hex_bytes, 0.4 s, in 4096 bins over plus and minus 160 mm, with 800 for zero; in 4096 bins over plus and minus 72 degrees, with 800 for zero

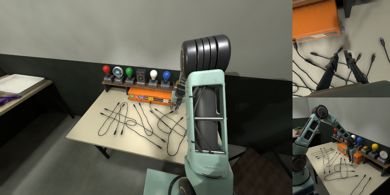R 227 612 524, 1 98 17, 99 1 -12, 26. Base. Camera 1512, 0 68 73, 100 0 0

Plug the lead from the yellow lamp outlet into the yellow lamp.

7DA8318848007FD7EFD04800800800
